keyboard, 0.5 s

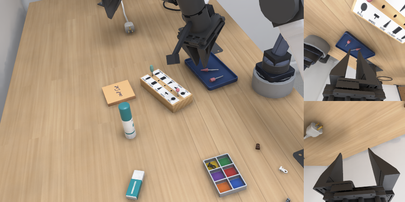R -164 411 892, -58 81 -7, -7 -14 -99, 75. L 72 473 667, 28 94 18, -75 10 65, 22. Camera 540, -8 66 75, 99 11 0

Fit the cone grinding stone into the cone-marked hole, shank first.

L> d20 f17 w40 i3 e29 j6
